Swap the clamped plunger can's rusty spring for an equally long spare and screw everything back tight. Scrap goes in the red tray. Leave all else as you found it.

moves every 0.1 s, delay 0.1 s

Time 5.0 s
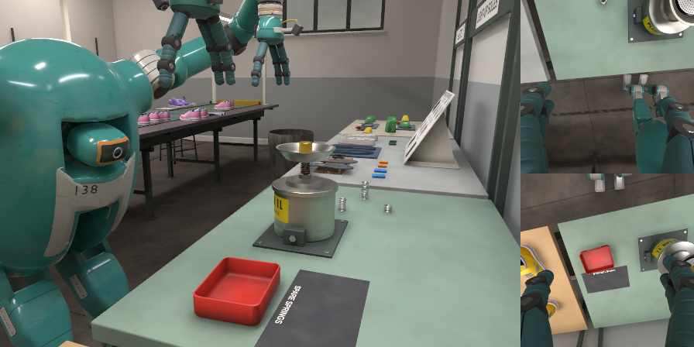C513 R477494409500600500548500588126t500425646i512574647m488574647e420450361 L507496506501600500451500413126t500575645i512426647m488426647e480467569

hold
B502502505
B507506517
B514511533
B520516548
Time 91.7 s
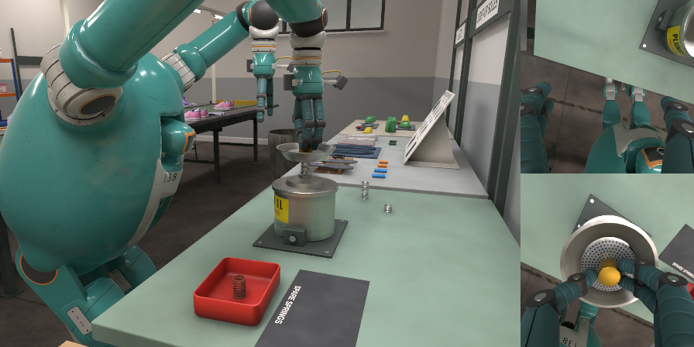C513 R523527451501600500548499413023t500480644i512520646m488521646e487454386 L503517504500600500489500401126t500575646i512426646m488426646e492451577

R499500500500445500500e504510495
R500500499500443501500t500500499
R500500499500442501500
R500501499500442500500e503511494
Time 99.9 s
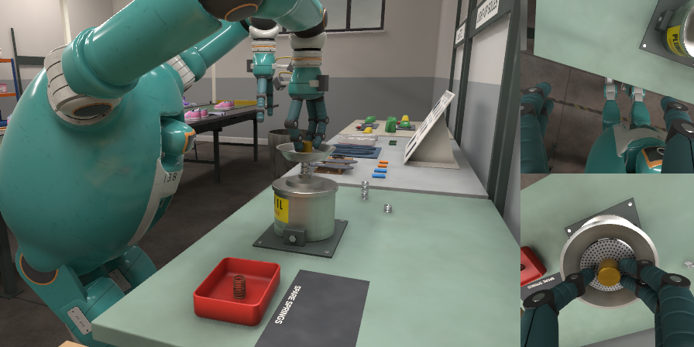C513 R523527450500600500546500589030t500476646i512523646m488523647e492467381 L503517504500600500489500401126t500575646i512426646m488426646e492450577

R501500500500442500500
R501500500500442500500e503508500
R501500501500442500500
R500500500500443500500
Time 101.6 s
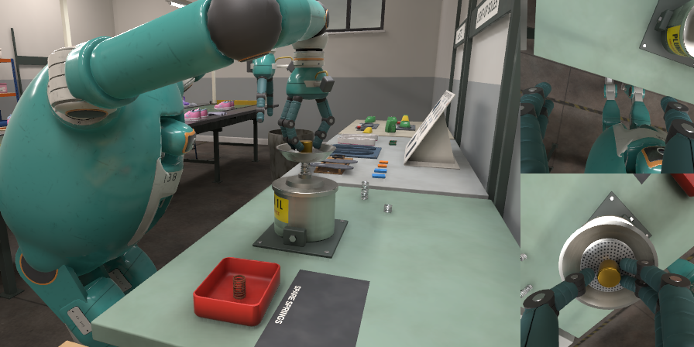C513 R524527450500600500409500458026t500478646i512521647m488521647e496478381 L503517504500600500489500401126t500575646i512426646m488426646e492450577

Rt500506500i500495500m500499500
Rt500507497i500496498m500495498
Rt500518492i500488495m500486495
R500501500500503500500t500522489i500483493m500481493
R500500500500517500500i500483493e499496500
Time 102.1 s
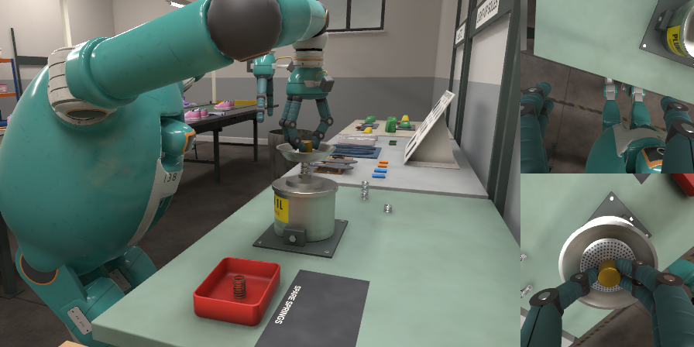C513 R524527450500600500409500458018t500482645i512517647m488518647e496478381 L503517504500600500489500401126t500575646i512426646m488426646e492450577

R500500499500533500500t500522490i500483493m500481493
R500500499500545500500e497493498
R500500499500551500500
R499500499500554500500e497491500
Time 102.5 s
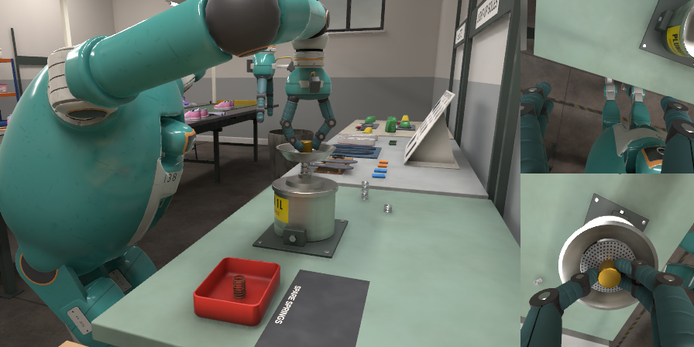C513 R524527450500600500400500510017t500483645i512517646m488518647e495475381 L503517504500600500489500401126t500575646i512426646m488426646e492451577

R499500500500555499500
R499500500499555499500
R499500500500555500500e498491500
R499500500500556500500
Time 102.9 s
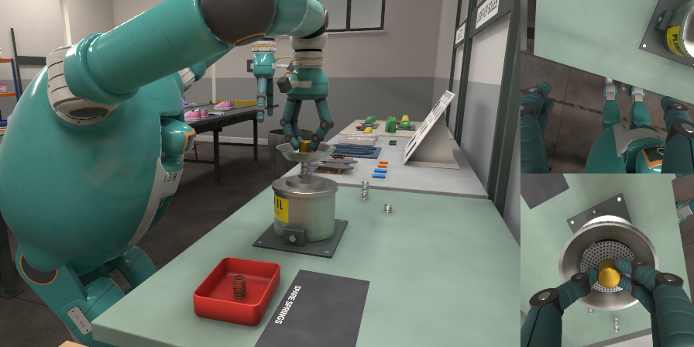C513 R524527450500600500439501580017t500483645i512516646m488518647e493472381 L503517504500600500489500401126t500575646i512426646m488426646e492450577

R499500500500555500500e496489501
R500500500500555500500
R500500500500555500500m500481492
R500500500500555500500t500523489i500482493m500480492e497491502
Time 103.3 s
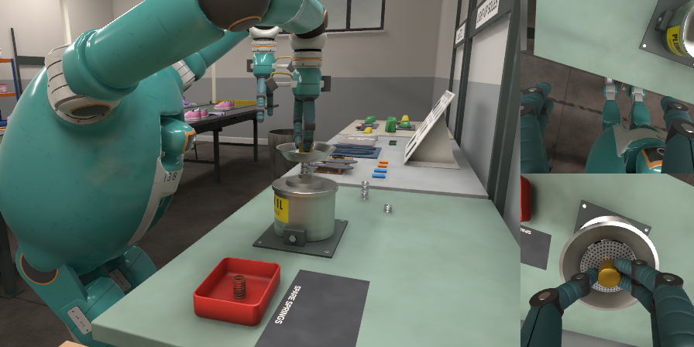C513 R523527450500600500518500598017t500483645i512516646m488518647e492468381 L503517504500600500489500401126t500575646i512426646m488426646e492450577

R500500500500556500500i500483493
R500500500499556500500t500522490m500481493
R500500500499555500500t500524488i500481492m500479491e497490503
R500500500500555500500t500527486i500479491m500476490
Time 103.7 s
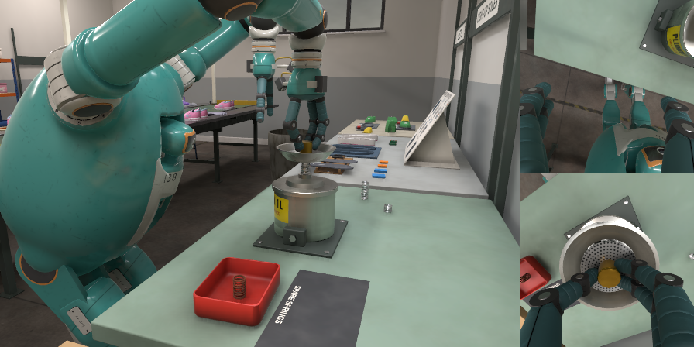C513 R523527450500600500584500554017t500483645i512516646m488518647e491464382 L503517504500600500489500401126t500575646i512426646m488426646e492450577

R500500500500555500500t500530483i500477489m500474488e496490502
R500500500500555500500
R500500500500555500500t500530484e496488505
R500500500500556500500
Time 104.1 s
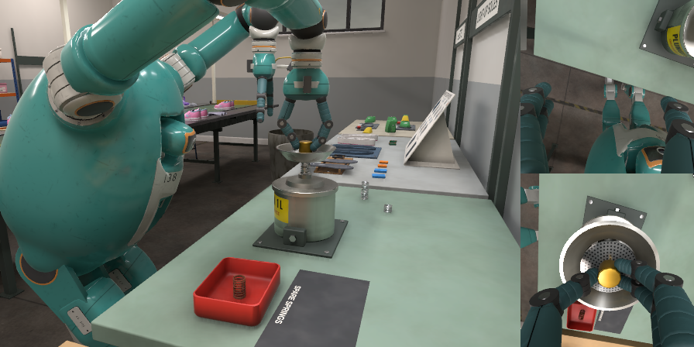C513 R523527451500600500594500465017t500483645i512516646m488518646e489459384 L503517504500600500489500401126t500575646i512426646m488426646e492450577

R500500500500556500500
R500500500500555500500e496489506
R500500500500554501500
R500500500500548501500
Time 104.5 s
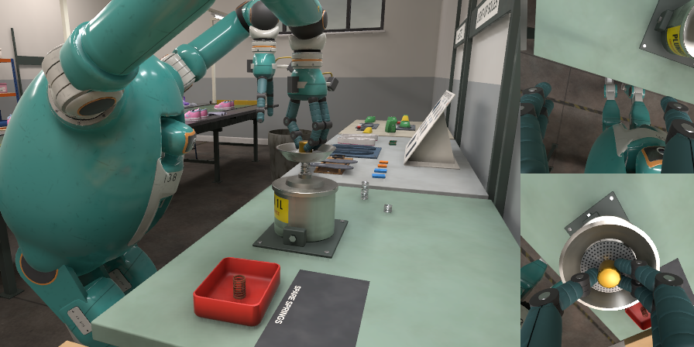C513 R524527451501600500546500411017t500483645i512516646m488517646e487455386 L503517504500600500489500401126t500575646i512426646m488426646e493451577

R500500500500538500500
R499500500500522500500e497493503
hold
hold
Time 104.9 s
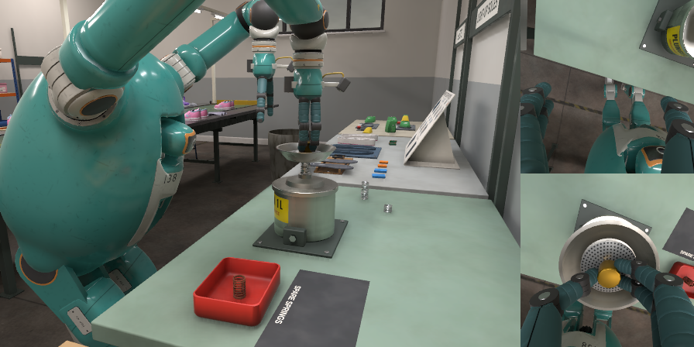C513 R524527451500600500501500400017t500483645i512516646m488517646e487452387 L503517504500600500489500401126t500575646i512426646m488426646e492451577

hold
Rt500523489i500482493m500480492
R499499500500499500500t500508497i500494498m500493498
R499500500500494500500t500499500i500501500m500501500
R499500500500486500500t500498500i500502500m500502500
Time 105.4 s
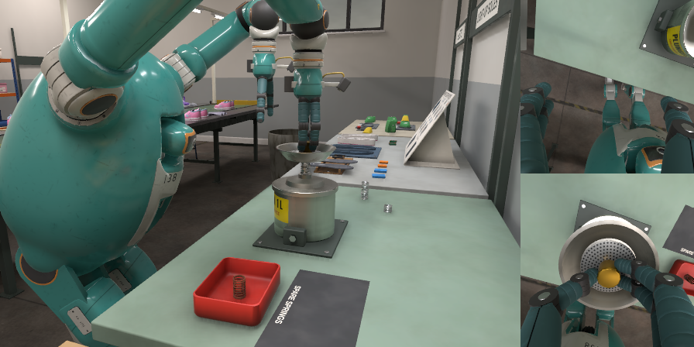C513 R524527451500600500505500400019t500481645i512517646m488518647e487452387 L503517504500600500489500401126t500575646i512426646m488426646e492451577

R499500500500473500500t500497500i500503500m500503500
R499500500500459500500t500497500i500503500m500504500
R500500500500449500500e504510495
R500501499500445500500
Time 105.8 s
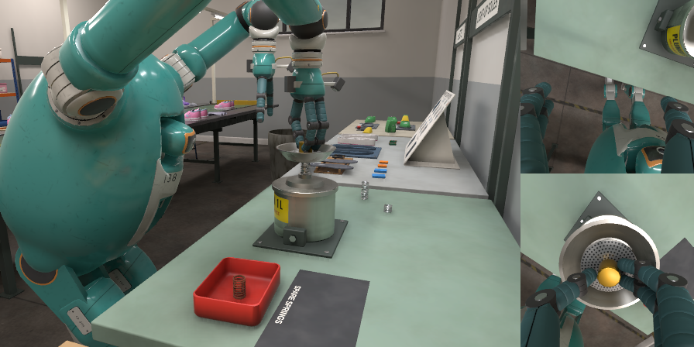C513 R523527451500600500557500418026t500478645i512521647m488522647e488456385 L503517504500600500489500401126t500575646i512426646m488426646e492451577

R500500499500442500500t500499500i500501500e503510494
R499501499500441500500t500499500i500501500
R500500499500441500500t500499500i500501500
R500500499500442501500t500499500i500501500e503509497
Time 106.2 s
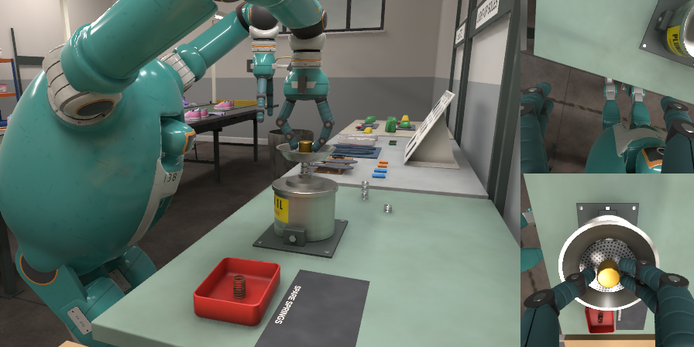C513 R523527450501600500600499492028t500477646i512522647m488523647e490461383 L503517504500600500489500401126t500575646i512426646m488426646e492450577

R501500499500442501500
R500500499500442500500
R501500499500441500500e503509497
R501501499500441500500
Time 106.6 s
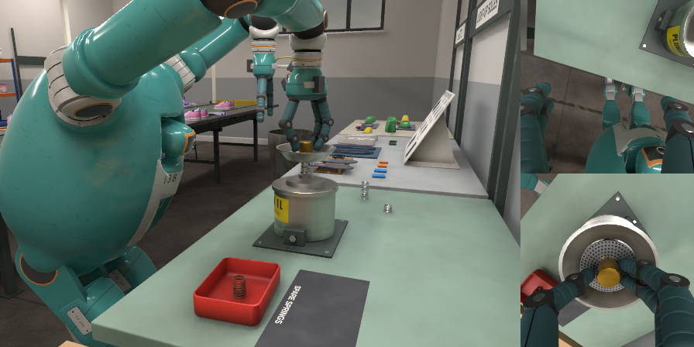C513 R524527450500600500562500578029t500476646i512522647m488523647e491465382 L503517504500600500489500401126t500575646i512426646m488426646e492451577

R501501500500441500500
R501502500500442500500e504511499
R501500500500442500500
R500500500500442500500e503508500
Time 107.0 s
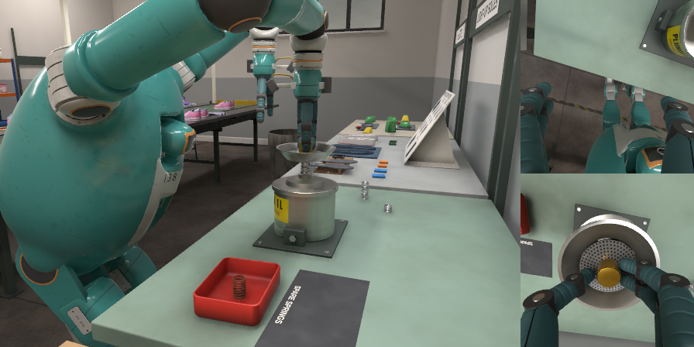C513 R524528450500600500480500598029t500476646i512523647m488523647e493470381 L503517504500600500489500401126t500575646i512426646m488426646e492451577

R501500500500441500500
R501500500500441501500
R501500501500441501500e503507501
R500501501500442500500
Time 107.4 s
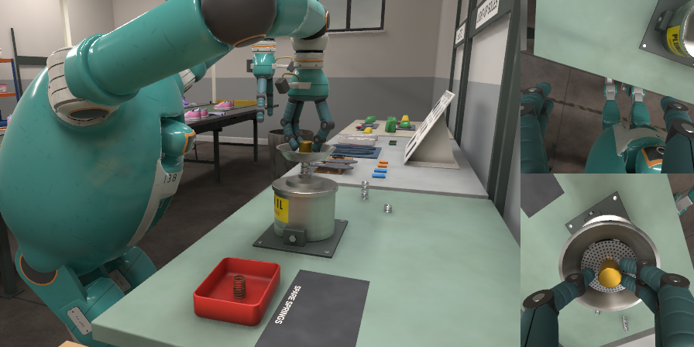C513 R524528450500600500417500556029t500476646i512523647m488523647e494474381 L503517504500600500489500401126t500575646i512426646m488426646e492451577

R500500501500442500500
R500501501500441500500e503508501
R500500501500442500500
R500500501500442500500
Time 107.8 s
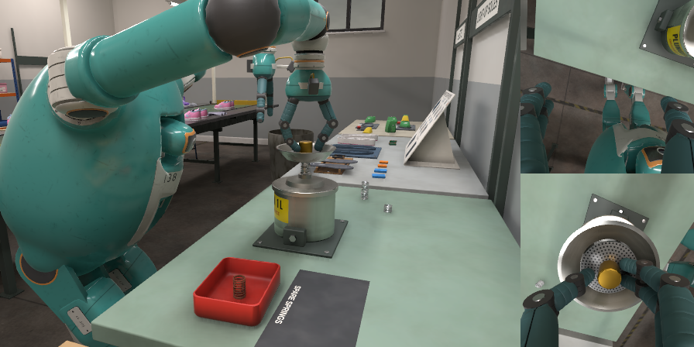C513 R524528450500600500407500462029t500476646i512523647m488523647e495477381 L503517504500600500489500401126t500575646i512426646m488426646e492450577

R500500501500447500500e502505501
R500500501500456500500
R499500500500474500500
hold
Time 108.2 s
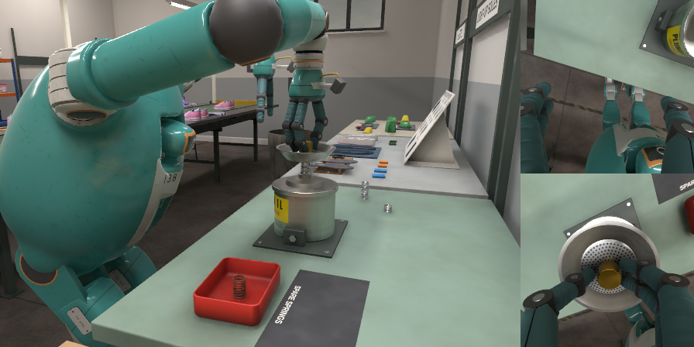C513 R524528451500600500439500421029t500476646i512523647m488523647e496480381 L503517504500600500489500401126t500575646i512426646m488426646e492451577

hold
R500500500500500500500
hold
Rt500504500i500496500m500495500
Rt500510500i500495500m500494500
Rt500505500i500495500
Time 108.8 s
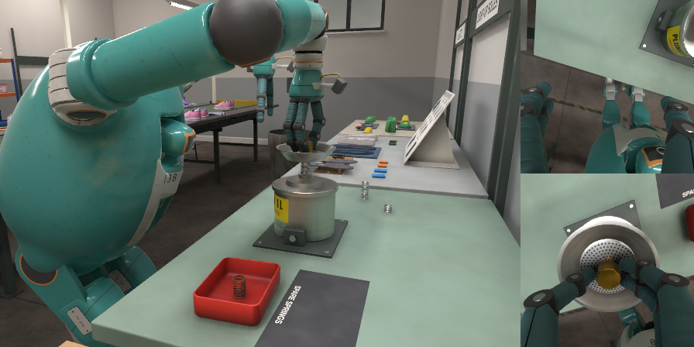C513 R524528451500600500439500420022t500481646i512519647m488520647e496480381 L503517504500600500489500401126t500575646i512426646m488426646e492451577

Rt500501500i500495500
Rt500503499i500499500
Rt500515494i500491496m500489496
Rt500526488i500483493m500481492
Rt500533482i500477489m500475488
R500500500500503500500t500531483m500475489
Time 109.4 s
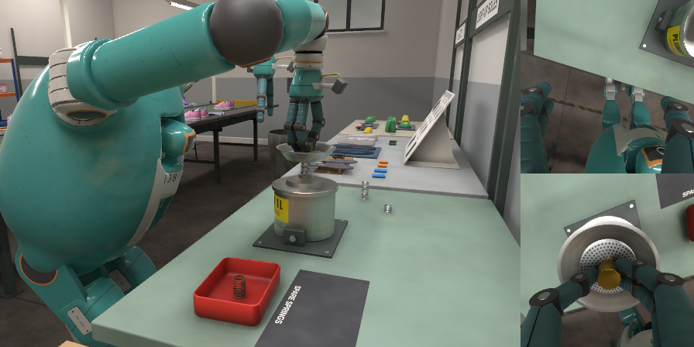C513 R524528451500600500439500421018t500483645i512517646m488518647e496480381 L503517504500600500489500401126t500575646i512426646m488426646e492451577

R500500500500517500500
R500500500500533500500
R500500501500546500500e498492500
R499500501500553500500
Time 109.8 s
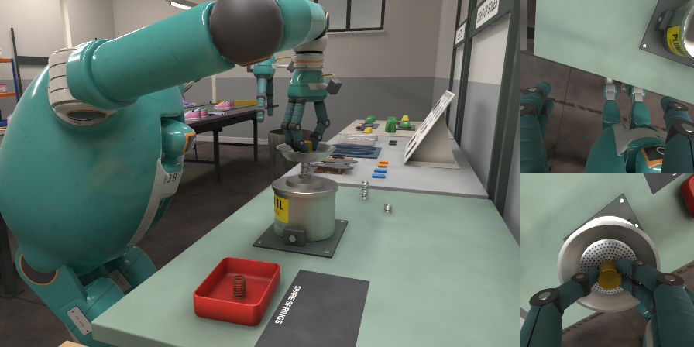C513 R524528450500600500407500463017t500483645i512517646m488518646e496478381 L503517504500600500489500401126t500575646i512426646m488426646e492451577

R500500501500556499500
R500500501500558499500e497490500
R500499501500558500500
R501499501500558500500
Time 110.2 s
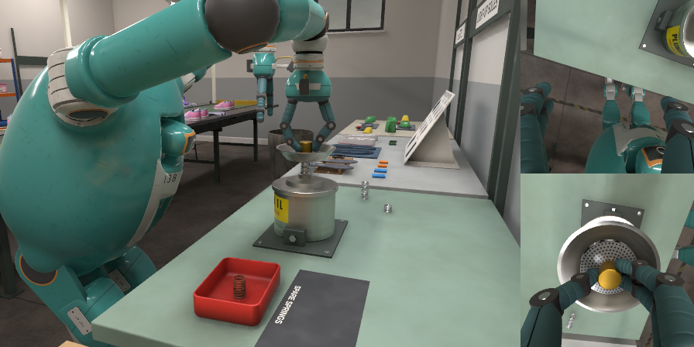C513 R524528450499600499412500547017t500483645i512517646m488518646e495475381 L503517504500600500489500401126t500575646i512426646m488426646e492451577

R501500501500557499500e497492499
R501500501500557499500
R501500501500558499500
R502500500500558499500e495490500
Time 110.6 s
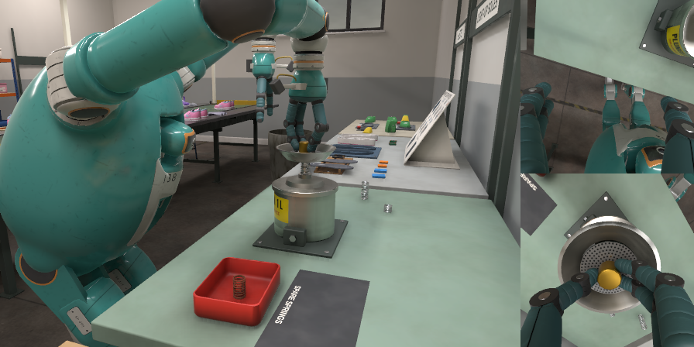C513 R524528450500600499467501595017t500483645i512517646m488518646e494472381 L503517504500600500489500401126t500575646i512426646m488426646e492451577

R502499500500558499500
R502500500500558499500
R502500500500558499500e496491500
R502500499500558499500
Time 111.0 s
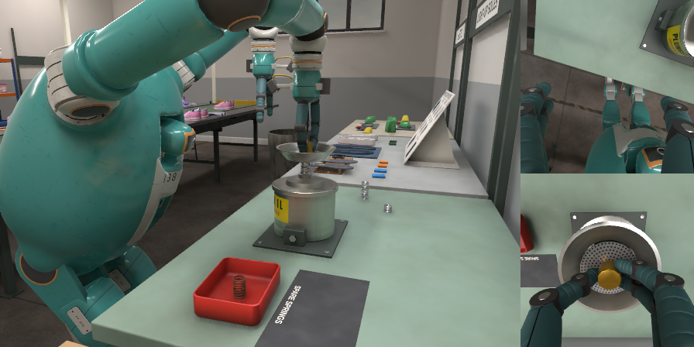C513 R523528450500600500551500586017t500483645i512517646m488518646e492467381 L503517504500600500489500401126t500575646i512426646m488426646e492451577

R502499499500558499500e496489502
R502500499500558500500
R501500499500558500500e496488503
R501500499499557500500 L500501499500500500500
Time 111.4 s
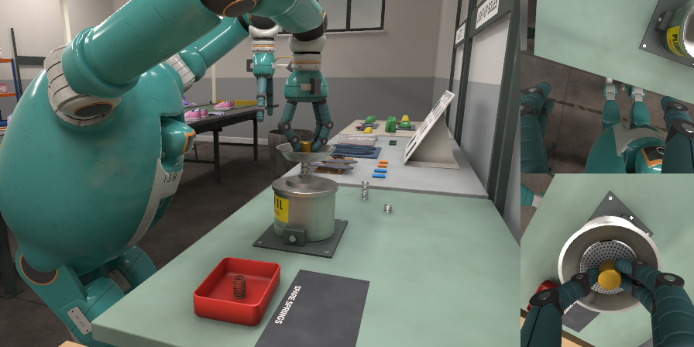C513 R523528450500600500598500517017t500483645i512517646m488518646e490463382 L503517504500600500489500401126t500575646i512426646m488426646e492450577

R501500498499550500500
R500500498500544500500e496491502
R500500498500537500500
R500500498499531500500
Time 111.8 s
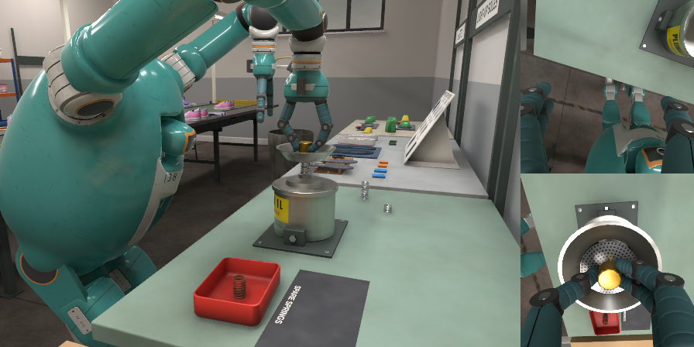C513 R523528451500600500588500453017t500483645i512516646m488518646e489459384 L503517504500600500489500401126t500575646i512426646m488426646e492450577

R500500498499528500500
R499500498500526500500 L500500500
R499500498500523500500
R499500498500521500500
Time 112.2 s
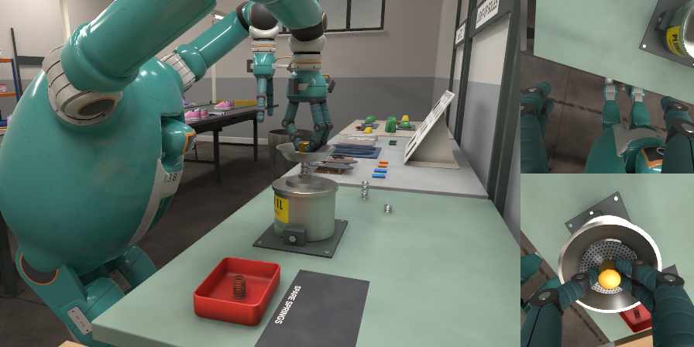C513 R523528451501600500562499421017t500483645i512516646m488518646e489458384 L503517504500600500489500401126t500575646i512426646m488426646e492450577

R499500499500519501500e497494501
R499500498500517501500
R498500498499511501500t500529484i500480492m500474488
hold
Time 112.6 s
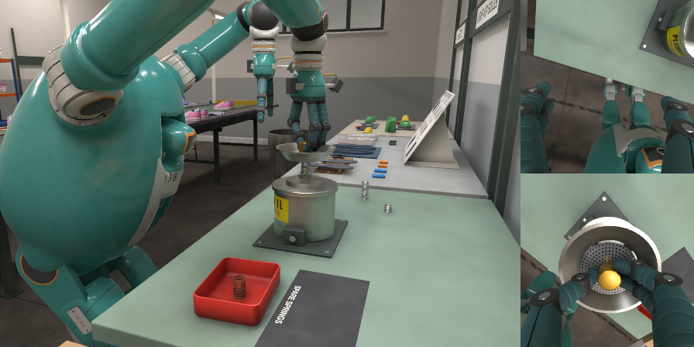C513 R524528451500600500546500411016t500484645i512514645m488519647e488456385 L503517504500600500489500401126t500575646i512426646m488426646e492451577

hold
R497500497500501500500t500522489i500486494m500479491
Rt500508497i500495498m500492498
Rt500499500i500501500m500501500
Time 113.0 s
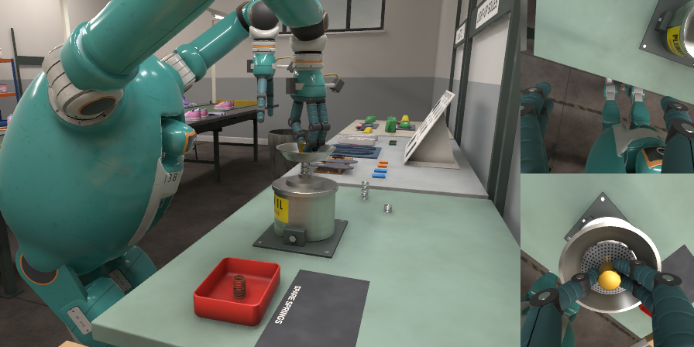C513 R524528451501600500546500411018t500482645i512514646m488520647e488456385 L503517504500600500489500401126t500575646i512426646m488426646e492451577

Rt500498500i500502500m500502500
Rt500497500i500504500m500503500
Rt500497500i500503500m500504500
Rt500488500i500513500m500511500
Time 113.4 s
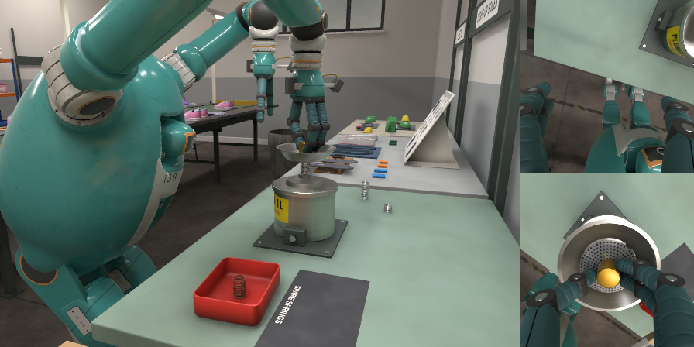C513 R523528450500600500545500411025t500479645i512519646m488523647e488456385 L503517504500600500489500401126t500575646i512426646m488426646e492451577

Rt500479500i500524500m500518500
Rt500477500i500528499m500521499
Ri500518500
Ri500508500
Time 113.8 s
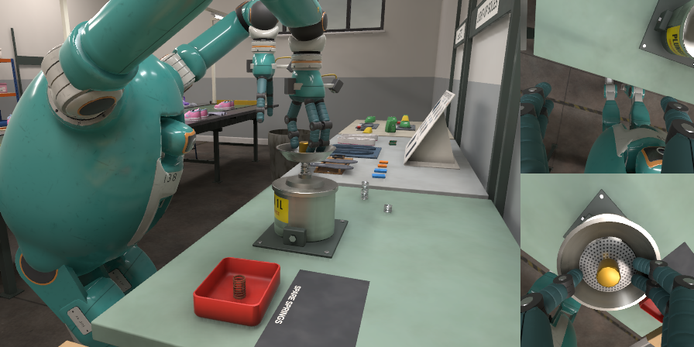C513 R523528450500600500545500411068t500458645i512544646m488542647e488456385 L503517504500600500489500401126t500575646i512426646m488426646e492451577

Rt500495500
Rt500494500m500503500
Rt500494500m500503500
Rt500493500
Rt500492500m500504500
Ri500502501
Rt500492501i500503501m500505501
hold
Rt500491500
Rt500490500m500506500
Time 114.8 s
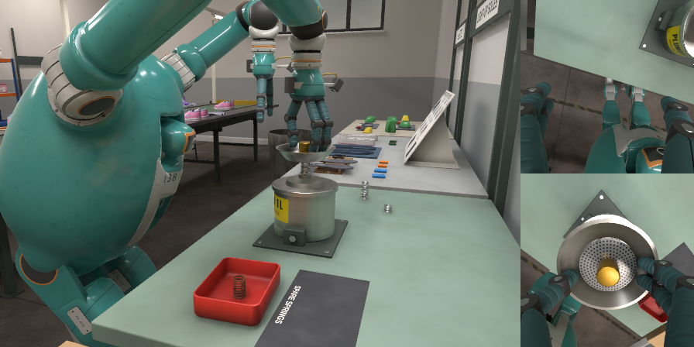C513 R523528450500600500545500411071t500456646i512544647m488544647e488456385 L503517504500600500489500401126t500575646i512426646m488426646e492451577

Ri500504500
R500500500t500489500
R500495500t500489499m500507499
R499488500t500490499i500504499
R498480499t500500499i500498500m500499500
R497474496t500512500i500491499m500490500
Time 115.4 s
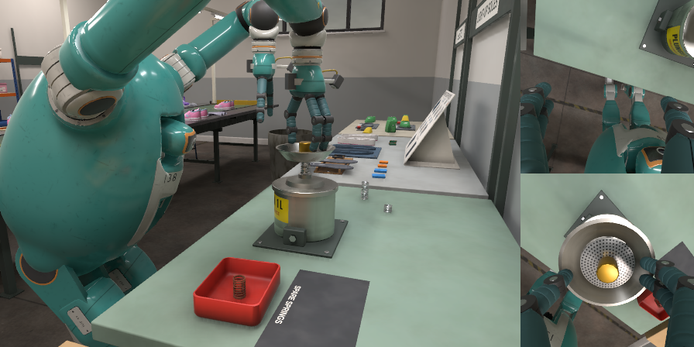C513 R523522450500600500545500411084t500447645i512547647m488549646e486454385 L503517504500600500489500401126t500575646i512426646m488426646e492451577

R493474487t500522499i500485499m500483499
R488477477t500504500i500498500m500498500
R481482467t500496500i500506500m500505500e474494472
R477486460
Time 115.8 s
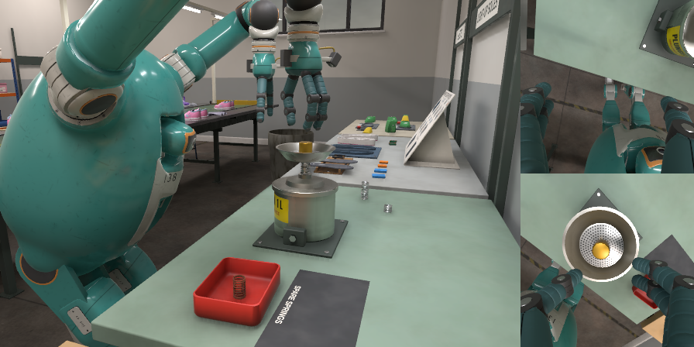C513 R518512441501600500545500411065t500458645i512540647m488541647e478451376 L503517504500600500489500401126t500575646i512426646m488426646e492451577

R478490461i500505500
R481492466
R486494476
R491496485
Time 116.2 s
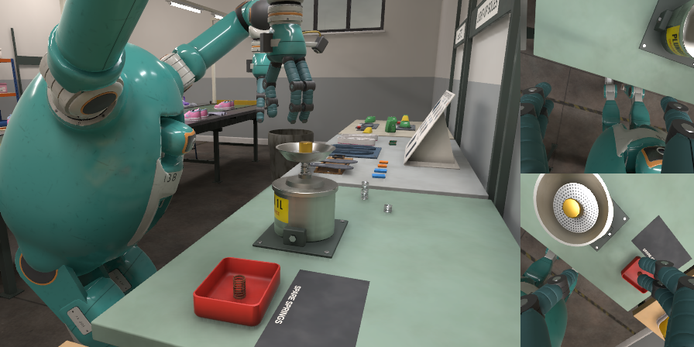C513 R510509427501600500545500411074t500454645i512545647m488545646e466453364 L503517504500600500489500401126t500575646i512426646m488426646e492451577

R497499493
hold
hold
R500500500
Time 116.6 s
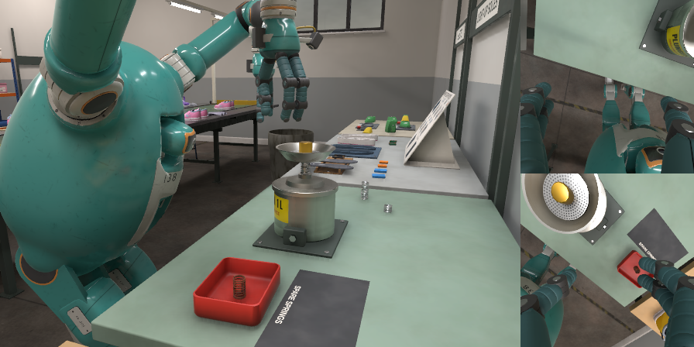C513 R508508424500600500545500411074t500454645i512545647m488545646e465453362 L503517504500600500489500401126t500575646i512426646m488426646e492451577

hold
hold
hold
hold
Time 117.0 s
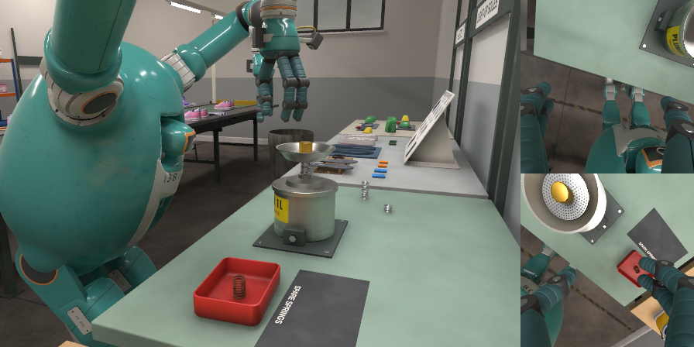C513 R508508424500600500545500411074t500454645i512545647m488545646e465453363 L503517504500600500489500401126t500575646i512426646m488426646e492450577

hold
hold
hold
hold
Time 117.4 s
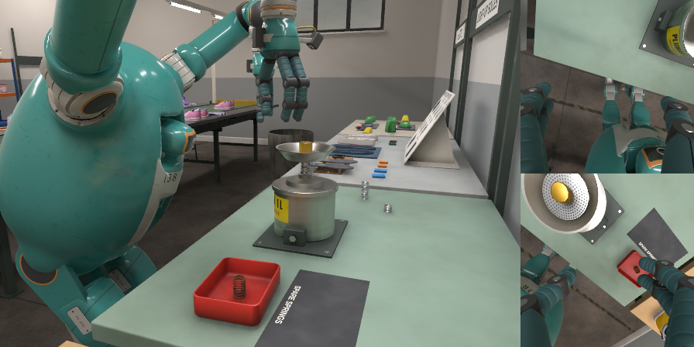C513 R508508424500600500545500411074t500454645i512545647m488545646e465453363 L503517504500600500489500401126t500575646i512426646m488426646e492450577

done
